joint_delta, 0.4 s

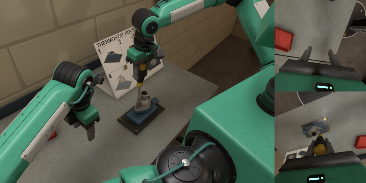R joints 125 10 -106 102 122 -76 76, 467 61 269, 1 0 -100, -12 99 0, 34. L joints 89 78 -70 136 -77 103 -16, 376 339 222, 1 0 -100, -97 -25 -1, 60. Torso joints 597. Base. Camera -11 444 738, 58 -46 -67, -57 -82 6

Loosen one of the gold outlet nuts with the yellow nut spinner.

R430514575497443432039490 B500500500
